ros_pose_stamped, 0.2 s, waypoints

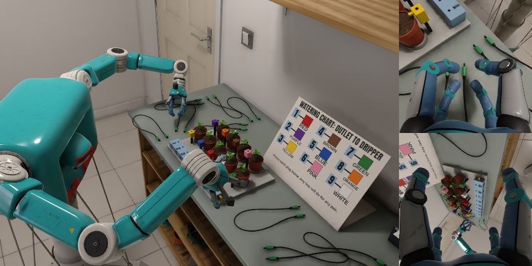R 604 -139 249, 25 60 -76, -96 24 -12, 126, tips 0 -73 123, 72 0 123, 0 72 123, -72 0 123. L 388 468 77, -4 -70 -71, -73 -46 50, 36, tips 0 28 122, 21 0 120, 0 -21 120, -21 0 120. Base. Camera 604 -937 1003, -6 81 -59, 100 8 0
right_pose: {position: {x: 0.6038, y: -0.1388, z: 0.2486}, orientation: {x: -0.593, y: 0.727, z: 0.165, w: 0.305}}
right_gripper: {position: 0.1261}
right_thumb: {thumb_x: 0.0000, thumb_y: -0.0726, thumb_z: 0.1232}
right_index: {index_x: 0.0725, index_y: 0.0000, index_z: 0.1232}
right_middle: {middle_x: 0.0000, middle_y: 0.0724, middle_z: 0.1233}
right_ring: {ring_x: -0.0724, ring_y: 0.0000, ring_z: 0.1233}
left_pose: {position: {x: 0.3879, y: 0.4682, z: 0.0769}, orientation: {x: 0.844, y: -0.379, z: 0.134, w: 0.354}}
left_gripper: {position: 0.0355}
left_thumb: {thumb_x: 0.0000, thumb_y: 0.0280, thumb_z: 0.1216}
left_index: {index_x: 0.0209, index_y: 0.0000, index_z: 0.1202}
left_middle: {middle_x: 0.0000, middle_y: -0.0209, middle_z: 0.1204}
left_ring: {ring_x: -0.0208, ring_y: 0.0000, ring_z: 0.1199}
base: {forward: 0.0000, left: 0.0000, turn_left: 0.000}

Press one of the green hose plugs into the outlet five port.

right_thumb: {thumb_x: 0.0000, thumb_y: -0.0725, thumb_z: 0.1232}
right_index: {index_x: 0.0723, index_y: 0.0000, index_z: 0.1233}
right_middle: {middle_x: 0.0000, middle_y: 0.0723, middle_z: 0.1233}
right_ring: {ring_x: -0.0723, ring_y: 0.0000, ring_z: 0.1233}
left_pose: {position: {x: 0.3887, y: 0.4645, z: 0.0728}, orientation: {x: 0.843, y: -0.382, z: 0.132, w: 0.355}}
left_gripper: {position: 0.0290}
left_thumb: {thumb_x: 0.0000, thumb_y: 0.0198, thumb_z: 0.1230}
left_index: {index_x: 0.0216, index_y: 0.0000, index_z: 0.1230}
left_middle: {middle_x: 0.0000, middle_y: -0.0214, middle_z: 0.1232}
left_ring: {ring_x: -0.0217, ring_y: 0.0000, ring_z: 0.1228}
